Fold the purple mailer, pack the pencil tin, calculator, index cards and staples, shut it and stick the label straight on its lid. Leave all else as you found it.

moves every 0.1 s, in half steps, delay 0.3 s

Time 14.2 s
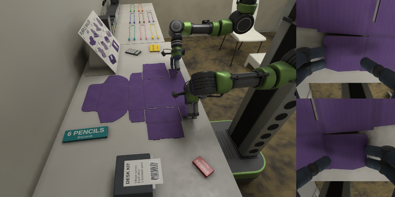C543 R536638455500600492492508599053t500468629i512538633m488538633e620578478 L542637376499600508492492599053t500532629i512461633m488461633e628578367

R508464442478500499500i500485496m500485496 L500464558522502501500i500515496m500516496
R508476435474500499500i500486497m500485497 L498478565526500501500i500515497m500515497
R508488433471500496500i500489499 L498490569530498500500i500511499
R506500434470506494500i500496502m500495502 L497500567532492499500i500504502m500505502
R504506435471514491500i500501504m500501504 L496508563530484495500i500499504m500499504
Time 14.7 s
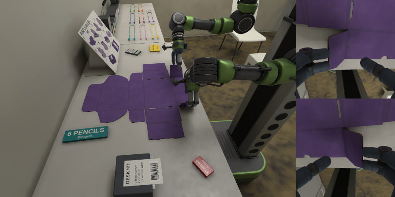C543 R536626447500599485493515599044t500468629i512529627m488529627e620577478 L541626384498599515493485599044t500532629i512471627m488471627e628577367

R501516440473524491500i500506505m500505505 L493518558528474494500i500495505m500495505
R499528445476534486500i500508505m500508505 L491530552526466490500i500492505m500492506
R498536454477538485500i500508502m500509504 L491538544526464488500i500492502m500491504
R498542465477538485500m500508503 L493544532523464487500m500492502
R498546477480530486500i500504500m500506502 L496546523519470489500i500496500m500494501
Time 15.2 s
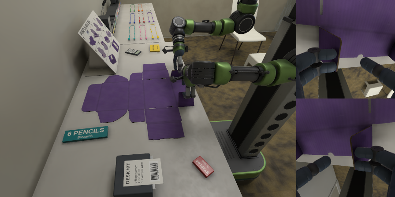C543 R537626435503595469499531595036t500468629i512522629m488521628e621578478 L540626396498595532485469594036t500532629i512478629m488479628e630578367

R500546487485522488500m500505501 L498546513514478493500m500495501
R499540492491514493500 L499538509509486495500
R501530496m500503500 L499528504506494498500m500497500
R501520497 L501518502
Ri500501500m500499499 Li500499500m500501499
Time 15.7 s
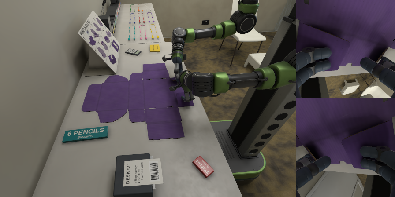C543 R536635428504589454525543587046t500468629i512530631m488531632e623578478 L538635403497589545462457582046t500532629i512470631m488469632e631578368

Rm500498499 Lm500502499
Rm500498499 Li500497501m500502499
Ri500503502m500498499 Li500497502
Li500496502
R502498499501498502500 L503500501498500501500i500496503
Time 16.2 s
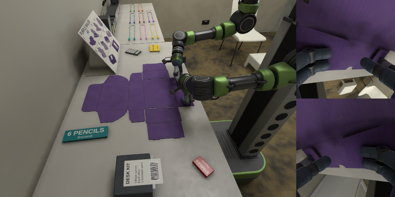C543 R536638427504588453528544585045t500468629i512529629m488532631e622577478 L538638403497588547460456580045t500532629i512471629m488469631e631577368

R502492499503496503500i500504503 L503492501496502501500i500495503
R503478503510492505500 L503478497491508503500i500495503
R505460509517484506500 L505460492482516504500
R506446517525478510500i500502501 L507446485473524508500i500497501
R508440527528470513500 L510440475469530509500
R506442538531468514500 L512442462467532508500
R504446552532466512500i500499499 L511446449467534508500i500502499
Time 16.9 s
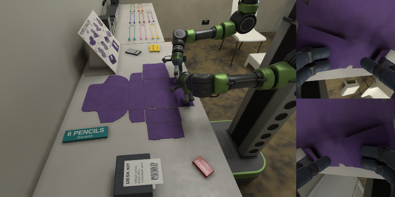C543 R536635428503591458524540588046t500468629i512532632m488531630e623578478 L538636403497590543463459584046t500532629i512467632m488469630e631578368

R489454562529470511500i500498498 L498454437469530507500i500503499
R467466566527474509500 L476466430472526506500i500503499
R435482562520482508500 L445482431480518503500
R404498552513490506500 L411496437486510503500
R379506542508496505500 L385506442491504505500
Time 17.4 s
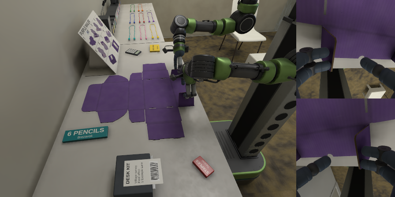C543 R536625436502597478501522597046t500468629i512532631m488531630e621578478 L539625394498597522484478596047t500532629i512467631m488469630e630578367

R364510537505498507500 L371510445494502507500
R361512534505498509500 L367512446495500508500
R361514534503500509500 L367514446495500508500
R363520533503500509500 L370520448495500508500
R366530534503502509500 L371530449495500508500
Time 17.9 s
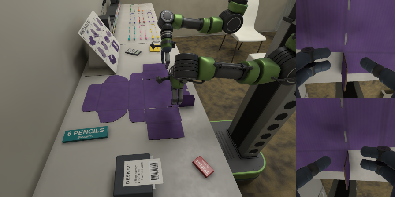C543 R517624446499599487492513599045t500468629i512531630m488531630e603576476 L522624381497599513493487599046t500532629i512469631m488469630e611576366

R377546530503500509500 L383546453495500508500
R396560525503500509500 L401560462496500508500
R426562519 L430562472
R457554511 L460552483498500505500
R483536506 L484536491
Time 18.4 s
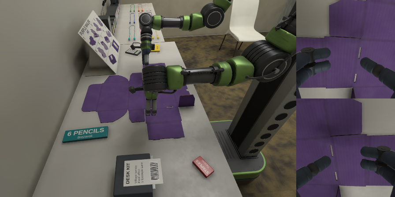C543 R489629453493599489492510599045t500468629i512531630m488531630e578567477 L496629371492599509493490599046t500532629i512469631m488469630e587567361

R497518503
hold
hold
hold
hold
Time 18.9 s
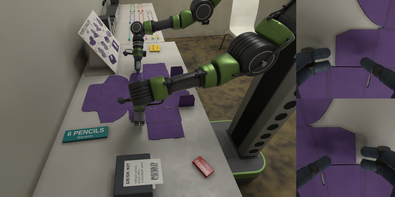C543 R479639455491599490491509599045t500468629i512531630m488531630e566560478 L486639367489599508494491599046t500532629i512469631m488469630e575561358

R502504499 L500504500
R501508497 L501508502
R502516495503502501500 L501516504500498500500
R501520491 L500520506
R502518487 L500518511
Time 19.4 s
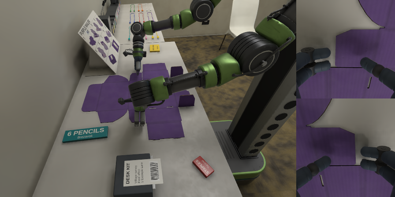C543 R479640455491599490491509599045t500468629i512531630m488531630e566560478 L486640367489599508494491599046t500532629i512469631m488469630e575560358

R501512480 L500512517
R503504478 L499504522
R506500476m500501501 L502500523
R506492481 L503492520m500500502
R506484483i500498500 L504484518
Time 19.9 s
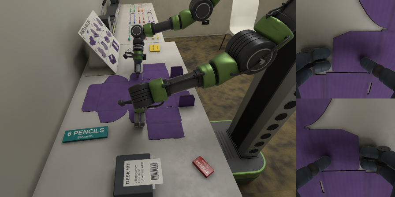C543 R479643453490599491492508599045t500468629i512531630m488530630e565559477 L485643368489599508493491599046t500532629i512469631m488470630e573559359

R505472485m500495500 L504472516m500505501
R506460483i500493498m500493500 L502460518i500506498
R507450478i500491498m500491499 L502448523503500501500i500509497m500509499
R507446472496500499500i500490497m500490499 L502444529504500501500i500503499m500513497
R508446463491498499500i500495499m500487498 L503446537509502501500m500516496
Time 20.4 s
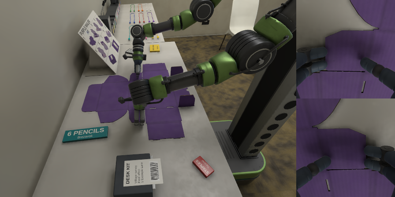C543 R479641451490599492492508599052t500468629i512537632m488537632e566560476 L485641371489599507493492599052t500532629i512463633m488463632e574560360

R507450455487498498500i500501500m500484496 L502450546513502500500m500518495
R507458449482498498500m500482496 L501458555519502499500i500499500m500520494
R508468442478498497500m500479495 L499468562523502500500m500523493
R508480435473500497500m500478495 L499482568528500500500m500523494
R509494431469502496500m500480497 L499496568530498500500m500518498
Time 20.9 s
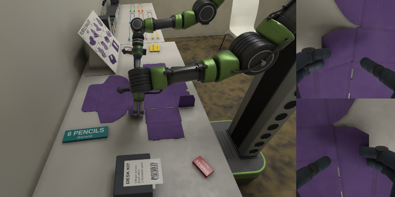C543 R479631446490599489491510599050t500468629i512529630m488542633e569562475 L485630375488599510494489599051t500532629i512470630m488458633e577562362

R507508431468510495500i500503502m500487500 L496506565532490499500i500497502m500508501
R504516437469518492500i500506504m500495502 L492504558531482497500m500493504
R503522444472528489500i500502501m500502504 L492514554530472493500m500489504
R501530451474534486500m500507505 L494526547528466490500m500490503
R501538461473534484500m500509505 L495536538526466488500m500494502
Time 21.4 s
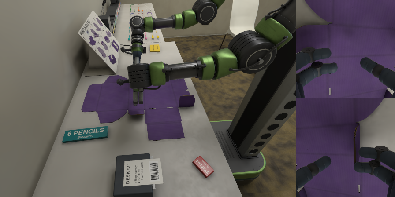C543 R480625434492596474492526596038t500468629i512529630m488517624e568562473 L484626388489596526493473596039t500532629i512470630m488481626e576562363

R498544471475532484500m500510504 L495544527525468487500m500497501
R498546482481524488500m500510503 L495544517520476491500
R498542490486518492500m500509502 L497542510514484493500
R500534494492510496500m500507501 L499532504508490497500
R501522497m500505501 L501522504
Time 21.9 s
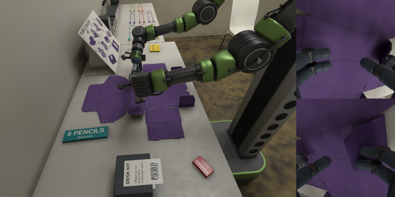C543 R480631424494590458515543589042t500468629i512531631m488524630e568561472 L482632397488590541472457586045t500532629i512469631m488470631e576561364

Rm500504500
R504506501
hold
hold
hold
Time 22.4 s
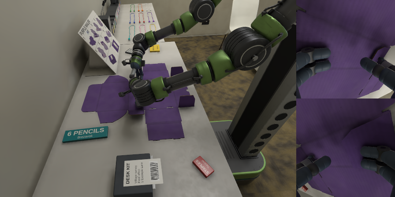C543 R479638423494588453523547585045t500468629i512531630m488531631e564559472 L481638399487588546464452580045t500532629i512469631m488469631e572559364

hold
R504498501503498501500 L502494499498502501500
R504490501505496502500i500502501 L503484497494504502500
R506472504513490506500 L504468494484510504500
R508454510521482510500m500503502 L507452491477516506500
R509442520528476513500i500500501 L511442483469522507500
